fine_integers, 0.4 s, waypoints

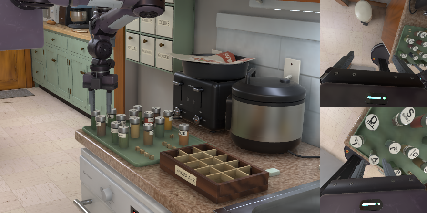R 343 -43 102, 0 1 -100, 68 -74 -1, 48. L 510 243 291, 0 0 -100, 0 -100 0, 110. Base. Camera -370 -1468 527, 54 80 -25, 83 -55 1
34254,-4274,10244,-29217,-11360,-29,4790,50997,24299,29101,31414,-3,-30,11000,0,0,0

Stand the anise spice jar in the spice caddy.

34164,-4379,6341,-29220,-11359,-25,4790,50999,24305,29102,31423,-1,-14,11000,14,-8,2
